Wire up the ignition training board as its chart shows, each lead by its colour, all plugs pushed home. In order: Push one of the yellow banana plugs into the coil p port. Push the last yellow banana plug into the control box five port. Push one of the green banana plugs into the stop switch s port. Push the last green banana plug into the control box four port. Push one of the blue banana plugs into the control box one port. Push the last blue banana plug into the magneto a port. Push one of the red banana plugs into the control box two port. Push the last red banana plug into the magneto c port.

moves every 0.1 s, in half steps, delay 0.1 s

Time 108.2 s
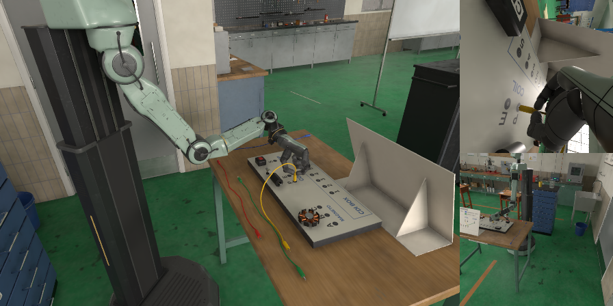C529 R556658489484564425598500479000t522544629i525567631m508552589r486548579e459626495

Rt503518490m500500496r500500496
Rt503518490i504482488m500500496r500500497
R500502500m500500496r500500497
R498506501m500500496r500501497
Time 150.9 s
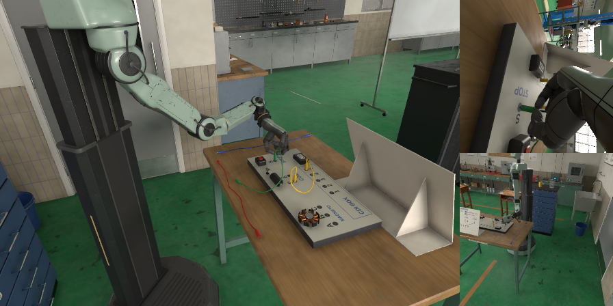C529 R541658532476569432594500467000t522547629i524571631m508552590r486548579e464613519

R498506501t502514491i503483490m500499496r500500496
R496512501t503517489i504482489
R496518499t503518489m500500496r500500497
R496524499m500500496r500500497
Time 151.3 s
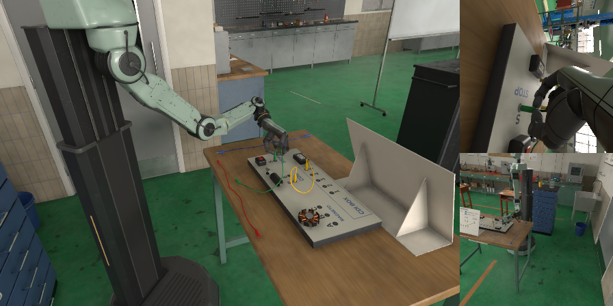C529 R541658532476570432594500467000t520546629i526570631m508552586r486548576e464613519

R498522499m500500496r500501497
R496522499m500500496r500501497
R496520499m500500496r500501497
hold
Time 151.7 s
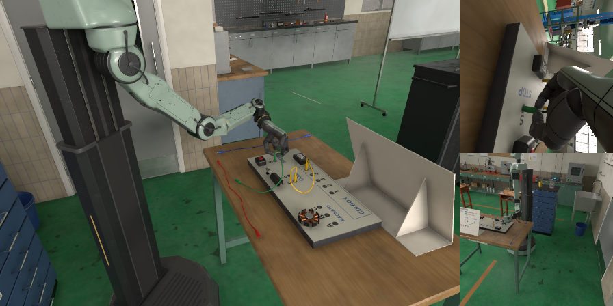C529 R542660532476570432594499466000t519546629i524570630m508552581r486549572e464613519

Rm500500497r500501497
hold
R496516499m500501498r500501498
R498510501501500502500
R500502500500500500500i504482490m500501499r500501499
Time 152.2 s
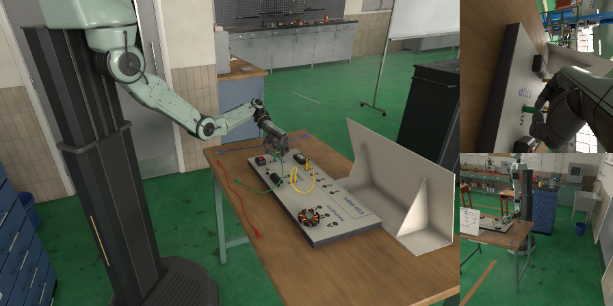C529 R542660532476570433594499466000t519546629i524570630m508553577r486551568e464613519

R500500500t505512493i503488493m500500502r500500502
Rt503499499i500499498m500500507r500499506
Rt503490500i499507500r501497511
Rt502488500i498509500m500500507
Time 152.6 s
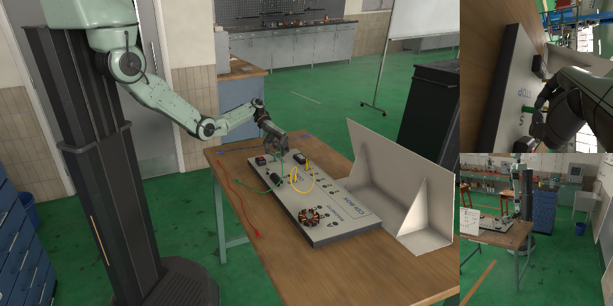C529 R542660532477570432594499466000t521545628i525570630m508553581r486550572e464614519

Ri499509501m500500507r500499506
Rt500496500i499504500m500500506
R500500500i500501500
R501496504i500499500
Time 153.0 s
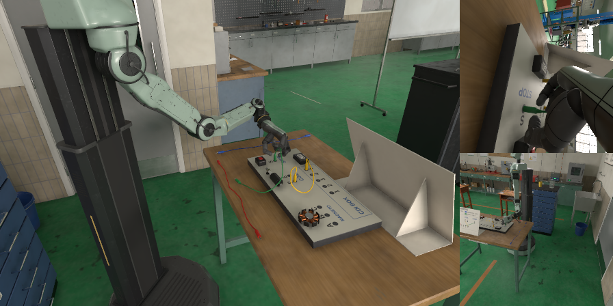C529 R542660532477570432594499466012t522534629i523579630m508553589r486548580e464613519

R507480517
R512462534
R517444551502500499500
R519434559503498497500
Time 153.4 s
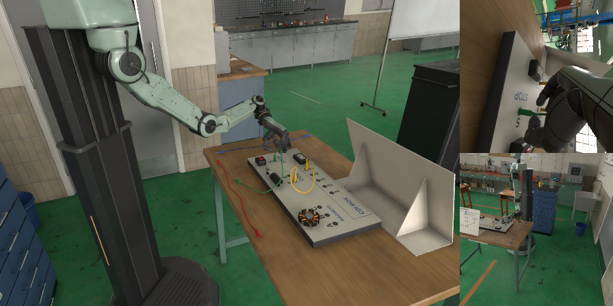C529 R544654538477570432594499466011t522535628i523578630m508553589r486548580e467607524

R514448542513496494500
R505472517524492491500
R499482504528490488500
R496482499528490488500
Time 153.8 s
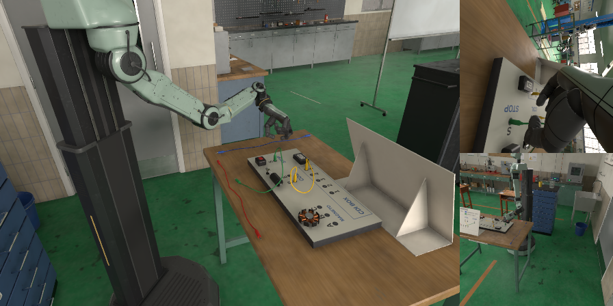C529 R546645546484579441596498471011t522535628i523578630m508553589r486548580e465609523

R493482498528490488500
R491482497528488488500
R486482489526486488500
R483484478526484488500
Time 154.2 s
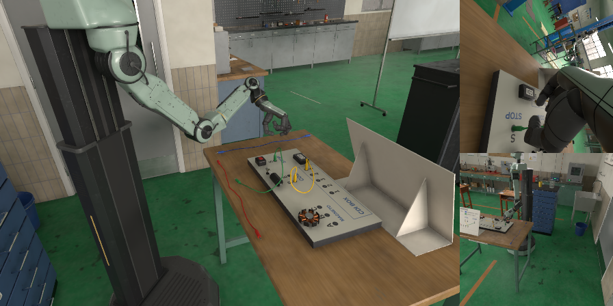C529 R545641547497591459598494479011t522535628i523578630m508553589r486548580e458619514

R479484471526482488500
R474486468524480491500
R468490462522476491500
R464492454522474491500
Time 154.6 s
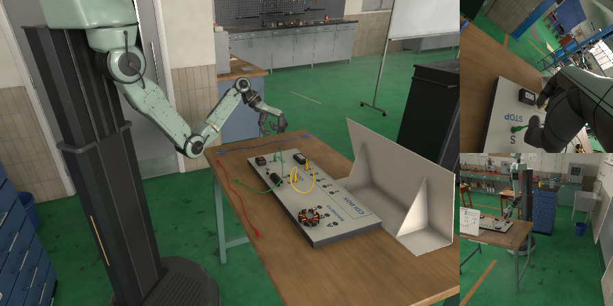C529 R541638541510597478599488492011t522535628i523578630m508553589r486548580e448630500

R458492443523470493500
R449494432522466496500
R439498422522466498500
R440500424519470501500
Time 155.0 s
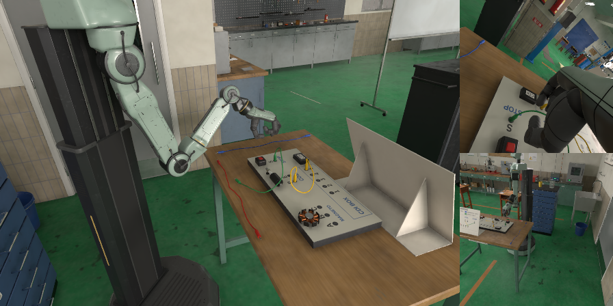C529 R530636528518598499597483514011t522535628i523578630m508553589r486548580e432638481

R446504428516476504500
R449510432514478506500
R452520435514480511500
R455528438510484514500
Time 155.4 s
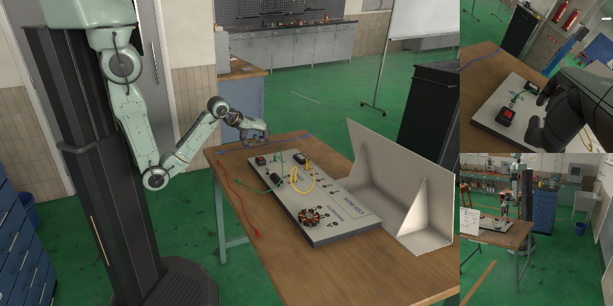C529 R518637513514598515593482531011t522535628i523578630m508553589r486548580e416640471

R458534442511484517500
R464546448515482523500
R471560452516482527500
R477568457519480530500
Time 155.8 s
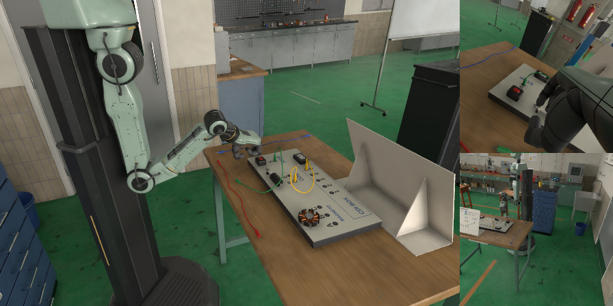C529 R508646501498596527590491542011t522535628i523578630m508553589r486548580e411640471

R484570465526476530500
R488568474529476529500
R495560485521482521500
R500550494512490511500
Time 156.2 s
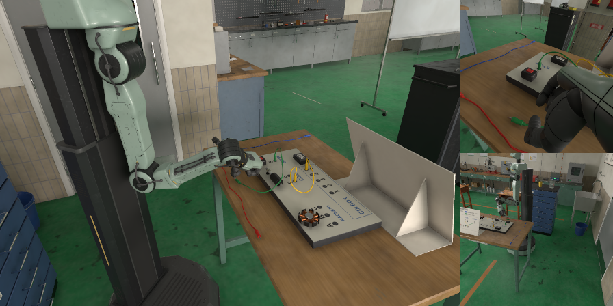C529 R503660495472586542583499556011t522535628i523578630m508553589r486548580e418640470

R499528498504496505500
hold
hold
hold
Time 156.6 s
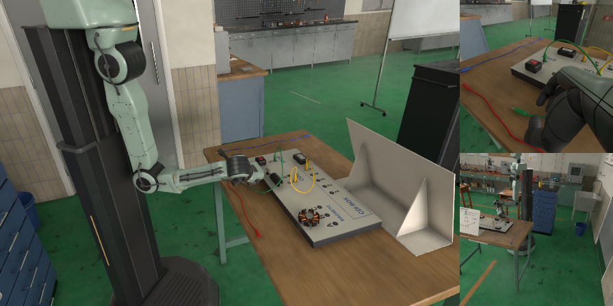C529 R503665495468584544581500559011t522535628i523578630m508553589r486548580e418640470

R494512523500494500500
R487522541500486500500
R485524542500486500500
R489522533500488500500
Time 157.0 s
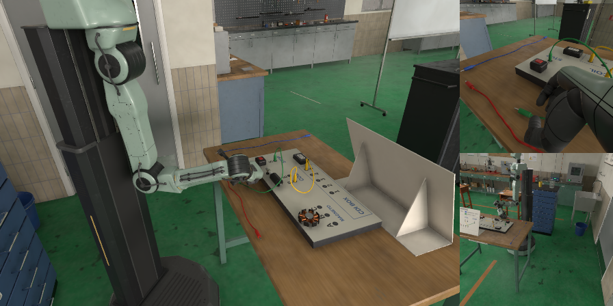C529 R501669500465584542577500564011t522535628i523578630m508553589r486548580e418640470

R492522521
R495520512
R497518505
R501514502
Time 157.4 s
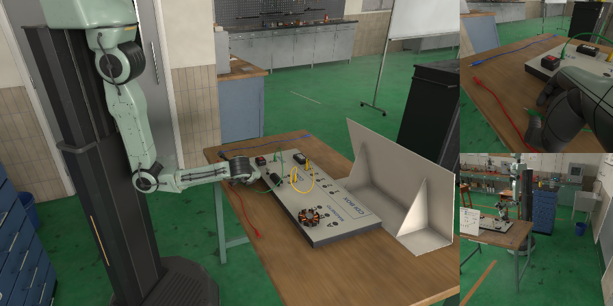C529 R499673505463584540574500567011t522535628i523578630m508553589r486548580e417640470

R500508500
hold
hold
Rt500501500i500498500
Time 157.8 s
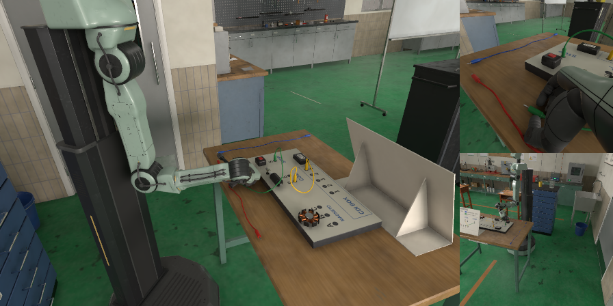C529 R499674505464584540574500567011t522535628i523578630m508553589r486548580e416640471

Rt500504500i501495500
R500504500
Ri501495500
Rt499502500i500495500
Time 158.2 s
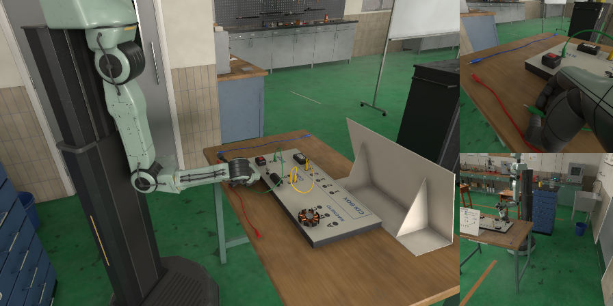C529 R499674505464584540574500567006t523538628i524574631m508553589r486548580e416640471

Ri500495500
Rt499502500i500495500
Rt500503500i501495500
Rt500499500i500499500
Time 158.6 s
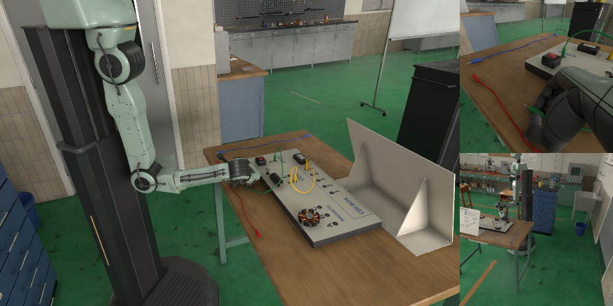C529 R499674505464584540574500567002t523539628i524568631m508553589r486548580e416640471

Rt500507497i501493496m500500498r500500498
Rt501514494i503486492m500500496r500500496
Rt502520491i504482489
R499502498m500500496r501500496
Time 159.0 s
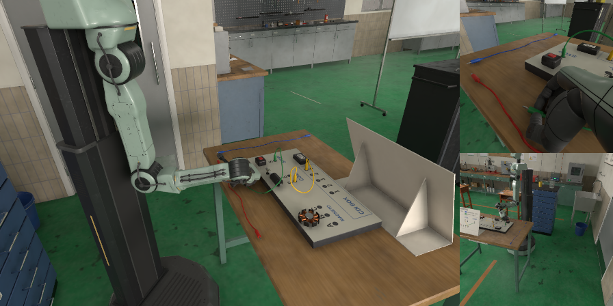C529 R499675505464584540574500567000t522542628i528566630m508553587r486549577e416640471

R499496498i500483489m500500496r500500497
R500488500t503518491m500500496r500500497
R500476500t503516492i503484491m500500496r500500497
R500468500t503512494i503488493m500500496r500501497
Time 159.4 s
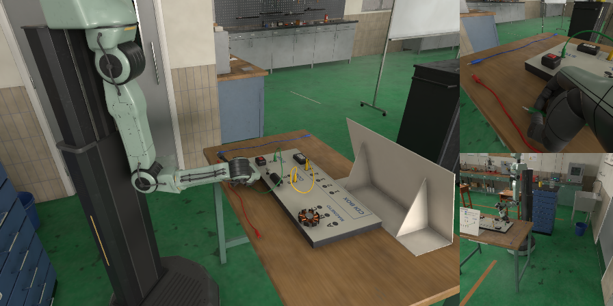C529 R499673505463584540574500567000t521542628i525566630m508553582r486549573e417640470

R500462500t502508497i501492496r500501497
R500462500t502508496i499492495m500500497r500501497
R500476500m500501497r500501497
R500492500t503511495i501490495
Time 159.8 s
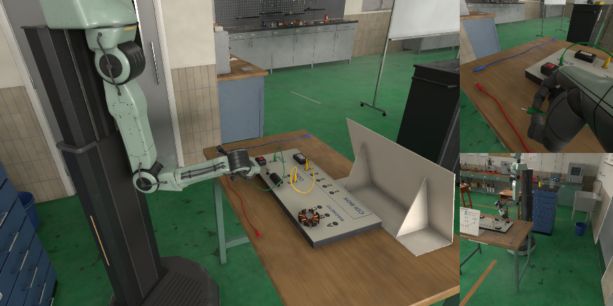C529 R499665505464584540574500567000t521542628i525565631m508553578r486550570e418640470

Rt503510495i502491495m500501498r500501498
Rt502509496i501492495r500502499
Ri500492495
hold
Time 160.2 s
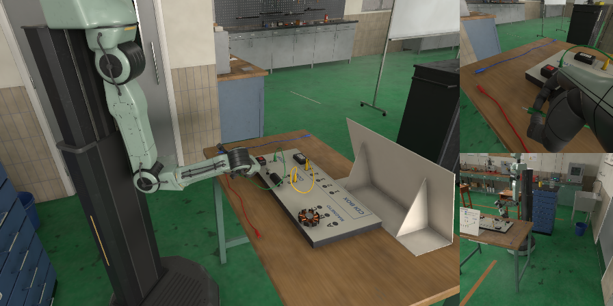C529 R499664505463584540574500567000t521542628i525565631m508554575r486552567e418640470

hold
R498476501499494488500
R498452501497486476500
R499446502494482466500
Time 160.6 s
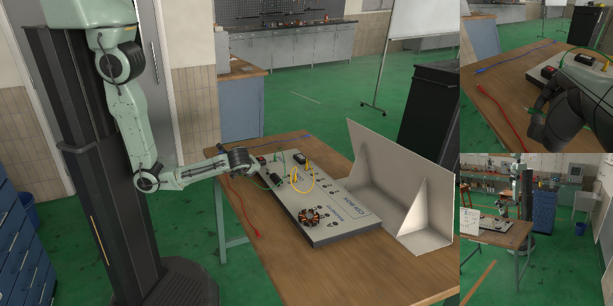C529 R499661505468586539572496569000t521542628i525565631m508554575r486552567e418640470

R502446501493478461500t502511495i502490494
R509446502492476459500t502512494i502488493
R515448500491476457500t503514493i503487492
R518450499491476457500
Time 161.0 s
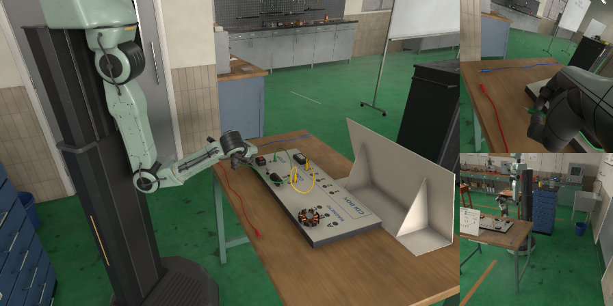C529 R502649504491595529555481581000t521542628i525565631m508554575r486552567e419640470

R521450500490474459500t502511495i502489494
R523450500488474458500t502509496i502491495
R527452498488476458500
R535454498488476460500t502511495i502489494
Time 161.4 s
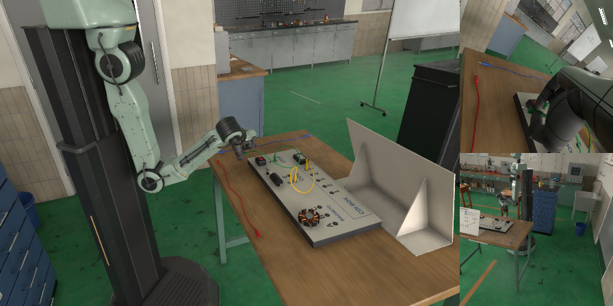C529 R508638504518596521530474592000t522542628i525565631m508554575r486552567e424639470

R543458496488474460500t502509496i502491495
R555466494486472460500t502511495i502489494
R565472493487472462500t502513493i503488492
R575480493485470465500t503515492i503486491
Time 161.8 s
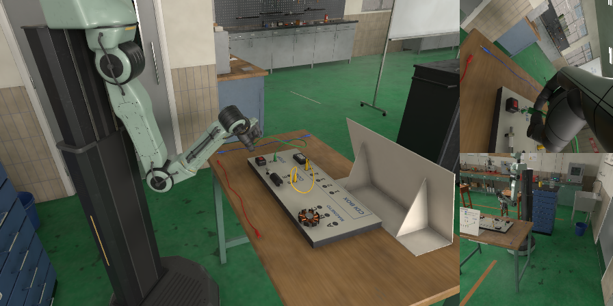C529 R520629503543588518502479598000t522542628i525565631m508554575r486552567e435638469

R583488490483468465500t503517491i503484490
R590498488483466465500t503519490i502483488
R597506488485464469500t503518490i504483489
R600516487486464473500
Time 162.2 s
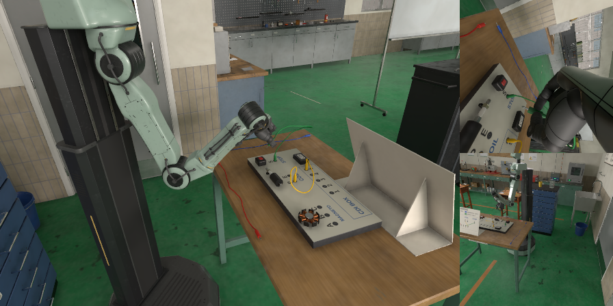C529 R540627501560577522473494596000t522542628i525565631m508554575r486552567e452633467

R598526486487464479500
R582536488492468486500
R566546489495472491500
R556550492498474494500
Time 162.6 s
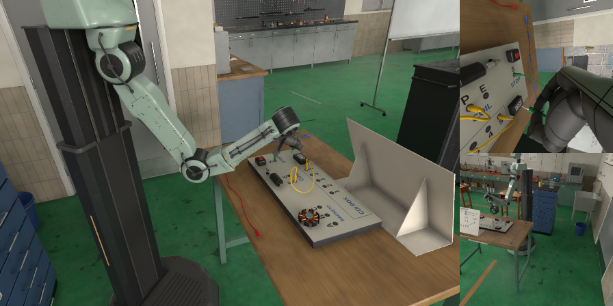C529 R560633499563570534448506585000t522542628i525565631m508554575r486552567e468624464

R546546495499476498500
R539546499501480502500
R535546500501482504500
R529544506502484506500
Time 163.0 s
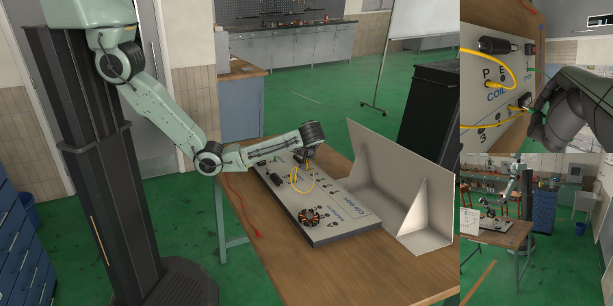C529 R570644499556569546433505574000t522542628i525565631m508554575r486552567e480616463

R524540512502486508500
R523538514502490508500
R520538517501494504500
R518540520
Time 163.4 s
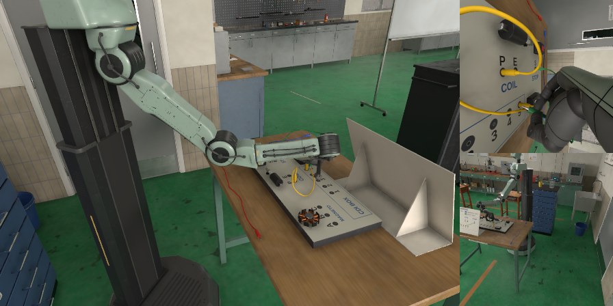C529 R576653502547571553426500567000t522542628i525565631m508554575r486552567e489607463

R510526512t503519490i504482488
R503508503500502500500
Rt503518491i504483489
Rt502514494i503486492r500500499
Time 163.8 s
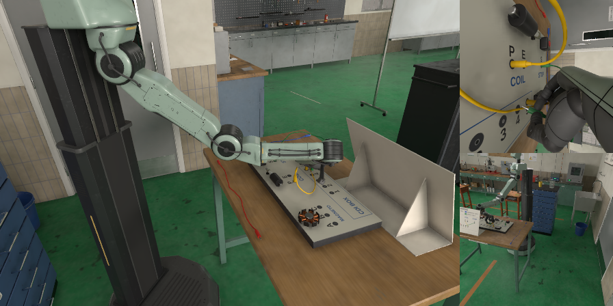C529 R578658504547571553426500567000t522543628i525565631m508554575r486552567e491605464

Rt502509496i502490495m500500499
hold
hold
R504504505m500500501r500500501
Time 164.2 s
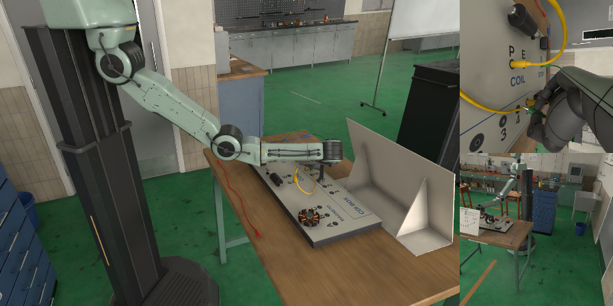C529 R578658504547571553426500567000t522542629i525565631m508554575r486552566e491605464

R507508508
R509508510
R509508510
R506510507
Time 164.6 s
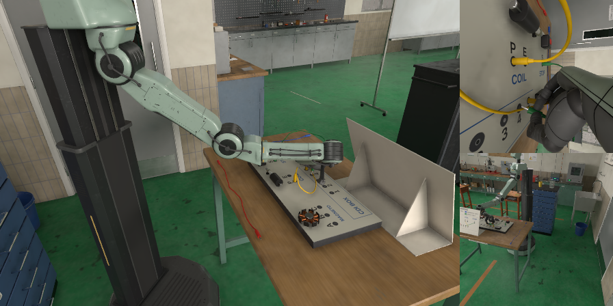C529 R579659506547570553426500567000t522542629i525565631m508554576r486552567e493603464

R501510502
R500510500
R499510498t501512494i502489493
R496506495t502514493i503487492
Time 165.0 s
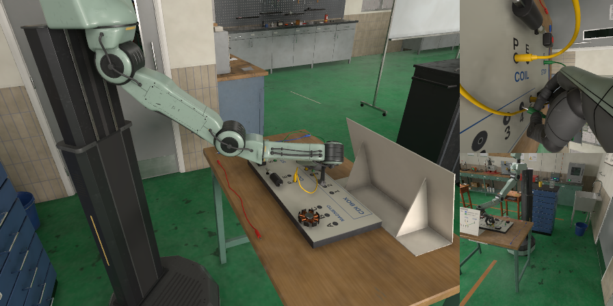C529 R580661506547570553426499567000t522542629i525565631m508554575r486552567e494602464

R493504492t502515493i503485491
R493504490t503517491i504483489
R490504488t503519490i504482488
R489502484t504520489i504480487
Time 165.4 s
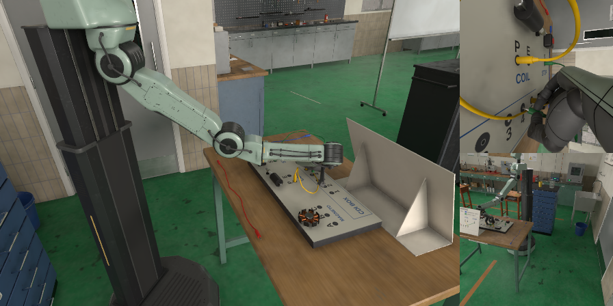C529 R579661505548570553426500567000t521543629i525566632m508554576r486552567e492604464

R491502484
hold
R498506494
hold
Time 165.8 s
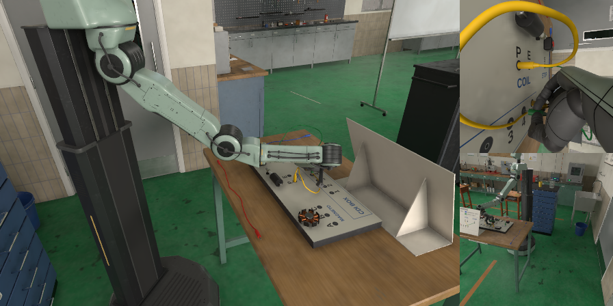C529 R577661503547570553426500567000t520543629i525566633m508554576r486552567e491605463

hold
hold
hold
hold
